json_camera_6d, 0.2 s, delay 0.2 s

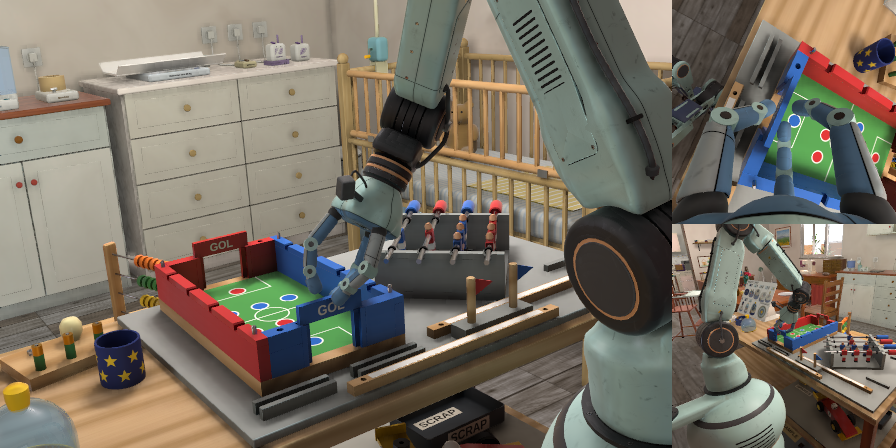R -5 83 1012, -43 90 -8, -52 -18 83, 23, tips 0 -20 147, 16 10 146, -16 10 146. Base. Camera 489, -7 -95 -29
{"arm": {"position": [-0.005, 0.083, 1.012], "rotation": [-0.734, -0.404, -0.546, -0.523, -0.176, 0.834], "gripper": 0.023, "thumb": [0.000, -0.020, 0.147], "index": [0.016, 0.010, 0.146], "middle": [-0.016, 0.010, 0.146]}, "base": [0.000, 0.000, 0.000]}

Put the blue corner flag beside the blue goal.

{"arm": {"position": [0.065, 0.047, 1.033], "rotation": [-0.945, -0.297, -0.140, -0.126, -0.067, 0.990], "gripper": 0.023, "thumb": [0.000, -0.020, 0.146], "index": [0.017, 0.010, 0.146], "middle": [-0.017, 0.010, 0.146]}, "base": [0.000, 0.000, 0.000]}
